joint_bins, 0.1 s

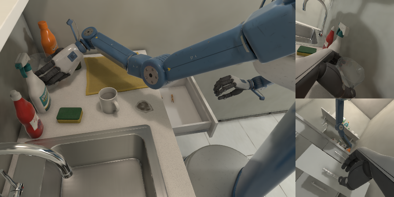R joints -39 30 -12 80 -17 61 23, 252 -260 88, 57 56 -60, 43 42 80, 30, tips 21 41 177, 30 92 178, 6 92 178, -18 93 173, -39 95 156. L joints 44 1 -15 47 -57 -83 160, 976 400 389, 75 46 -47, 52 -85 0, 108, tips 22 -3 177, 30 -133 178, 6 -132 178, -18 -129 172, -38 -127 155. Torso joints 564. Camera 138 781 989, 37 -59 -71, -83 -56 3

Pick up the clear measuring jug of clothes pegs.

128 128 128 128 128 128 128 57 128 128 128 128 128 128 128 128 128 128 128 128 128 128 128 127 128 128 133 128 126 125 172 128 128 128 128 130 128 128 129 128 128 128 128 128 128 128 128
